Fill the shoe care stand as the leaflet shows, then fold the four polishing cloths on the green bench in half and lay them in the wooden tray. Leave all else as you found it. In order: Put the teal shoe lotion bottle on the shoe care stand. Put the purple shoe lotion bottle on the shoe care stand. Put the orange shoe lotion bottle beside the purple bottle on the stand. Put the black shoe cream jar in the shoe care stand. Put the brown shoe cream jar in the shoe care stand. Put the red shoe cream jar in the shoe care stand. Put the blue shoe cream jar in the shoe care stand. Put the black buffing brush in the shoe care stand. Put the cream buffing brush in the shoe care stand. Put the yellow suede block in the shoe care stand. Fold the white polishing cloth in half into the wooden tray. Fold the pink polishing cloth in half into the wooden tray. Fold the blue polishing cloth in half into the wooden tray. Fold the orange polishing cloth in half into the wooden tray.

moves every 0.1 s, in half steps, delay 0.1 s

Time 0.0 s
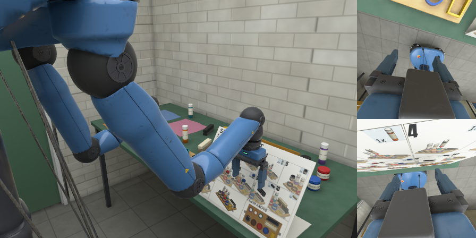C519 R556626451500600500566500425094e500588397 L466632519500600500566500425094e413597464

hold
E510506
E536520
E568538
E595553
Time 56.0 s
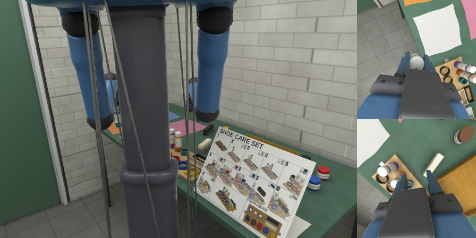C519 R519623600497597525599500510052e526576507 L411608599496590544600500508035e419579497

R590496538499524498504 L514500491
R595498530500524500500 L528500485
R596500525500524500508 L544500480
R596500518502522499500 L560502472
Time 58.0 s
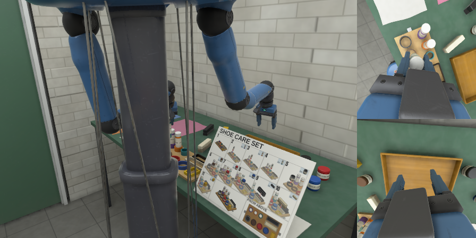C519 R620630584516597518575500434070e558568513 L486616572496590544600500508035e432580491

R566512428500520500500 L573520506
R561512424500520500500 L564522507
R557512422499520498500 L552524508
R551512416499520498500 L535526507
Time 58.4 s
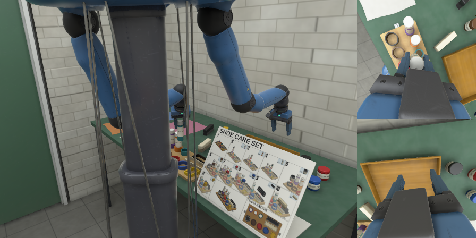C519 R634633568519597516564500423070e562569507 L500622573496590544600500508035e441577497

R545510413500520500500 L520528506
R539510412500520500500 L510530508
R537512416499520498500 L504530507
R533514425499518498500 L501532506
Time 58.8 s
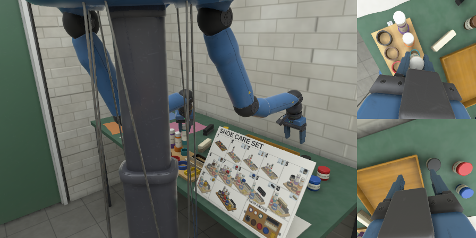C519 R643636549521597513552500414070e563571499 L503629575496590544600500508035e444576499

R527516441500514500500 L500532507
R522524463500508500500 L500526507
R516532480 L500518504
R508530495 L499510503
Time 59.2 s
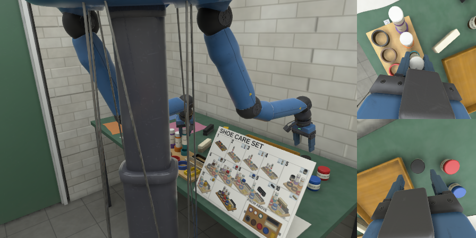C519 R648640540522597512546500411070e564571496 L503634576497590544600500508035e444576499

R504522500
R503510501
hold
hold
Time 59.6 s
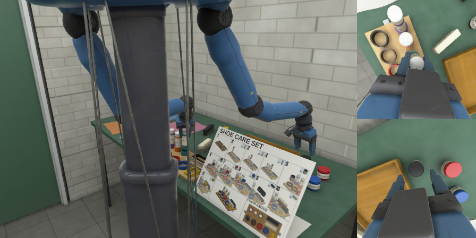C519 R649644539522597511546500411070e566570497 L503635577497590544600500508035e444575500

hold
hold
L499502498
L499506498
L497506499
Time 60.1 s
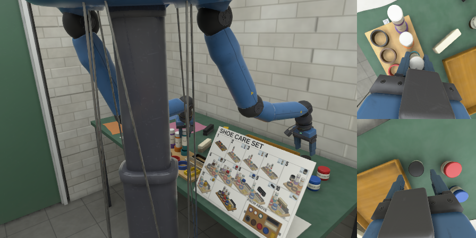C519 R649644539522597511546500411070e566570497 L503635577497590544600500508035e444576500

L497504499
hold
L499500498
hold
hold
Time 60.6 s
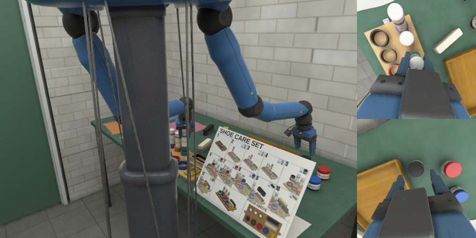C519 R649644539522597511546500411070e566570497 L503636576497590544600500508035e444576499

R501508502 L500504500
R504518502 L500510500
R507526503 L500512500
R507530503 L500512500
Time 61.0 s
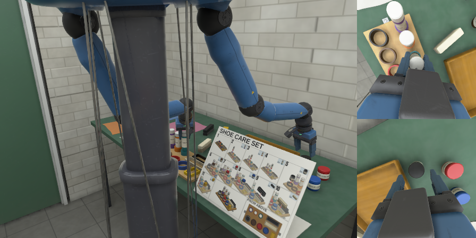C519 R650648540522597511546500411070e568569498 L503638576497590544600500508035e444576500

R508530505 L500512500
R508530505500502500497 L500512500
R507530503 L499512498
R506528501 L499510498
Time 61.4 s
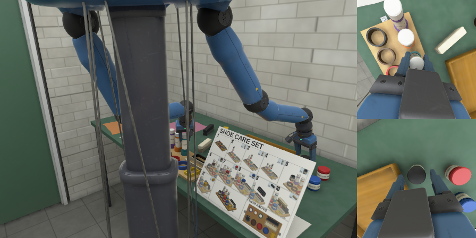C519 R651655541522597511545500411067e573565501 L503641576497590544600500508035e444575500

R507522503 L500510500
R504516502 L500510500
R501508502
R500502500
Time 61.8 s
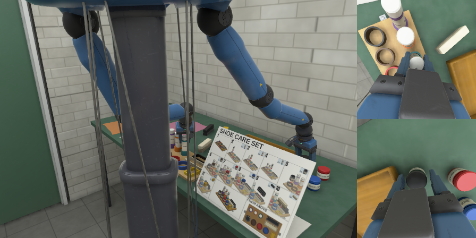C519 R652659541522597511545500411067e577562503 L503643577497590544600500508035e445575500

hold
hold
R500500500500500500460 L499502498500500500512
R500500500500500500460
R500500500500500500460
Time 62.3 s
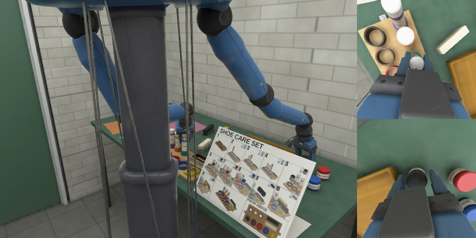C519 R652659541522597511545500411067e578562503 L503643576497590544600500508042e445575500

L500500500
hold
R500498500500500500460
R500498500500500500490
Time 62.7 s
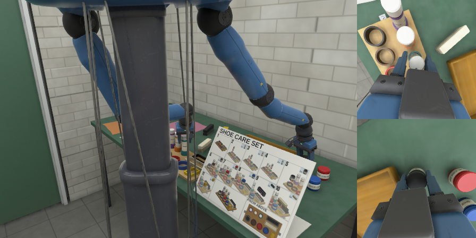C519 R652659541522597511545500411049e578562503 L503644576497590544600500508047e445575500

R500498500500500500490
R500498500500500500490
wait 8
L498500501
hold
L500500500
hold
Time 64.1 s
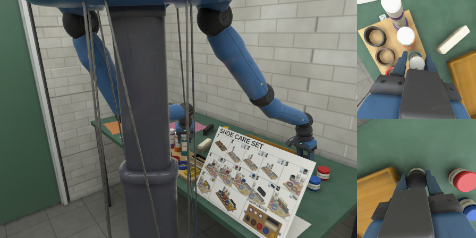C519 R652659541522597511545500411049e578561503 L502644577497590544600500508047e445575500

R499498498 L499498498
R499488498 L499490494
R499476498 L500478488
R499462498 L501464483
R497450499 L500452477
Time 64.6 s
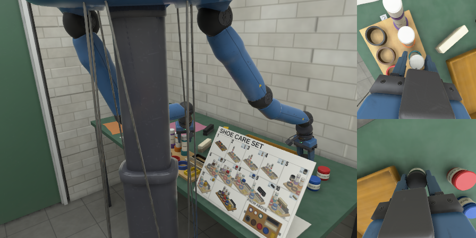C519 R652655541522597511545500411049e574565501 L503640575497590544600500508047e443576498

R496446500 L497446473
R492448505500498500500 L491446475
R486452518500496500500 L472454485496496500500
R478456533500492500500 L448462497492492498500
